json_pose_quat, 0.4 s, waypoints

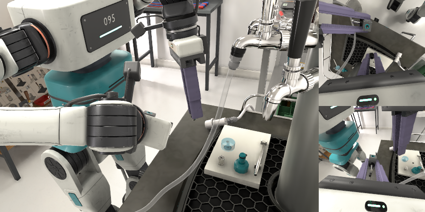R 365 -192 1056, -32 74 -59, 95 23 -23, 26. L 450 -118 1071, 20 -8 -98, -59 79 -18, 17. Base. Camera 652 -597 1417, -44 72 -54, 87 48 -7
{"right": {"position": [0.365, -0.192, 1.056], "rotation": [0.409, -0.592, -0.667, -0.192], "gripper": 0.026}, "left": {"position": [0.450, -0.118, 1.071], "rotation": [0.081, -0.318, 0.942, -0.069], "gripper": 0.017}, "base": [0.000, 0.000, 0.000]}

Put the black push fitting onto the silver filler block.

{"right": {"position": [0.365, -0.193, 1.057], "gripper": 0.000}, "left": {"position": [0.380, -0.152, 1.116], "rotation": [0.004, -0.458, 0.884, -0.095], "gripper": 0.000}}
